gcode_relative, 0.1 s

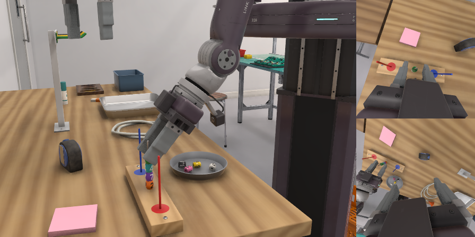R 453 -341 317, 0 0 -100, 0 -100 0, 94. L 494 -148 100, 51 -37 -77, -59 -81 0, 40. Camera 960 262 344, -78 -57 -28, -59 81 -1

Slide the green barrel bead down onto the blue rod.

G4 P0
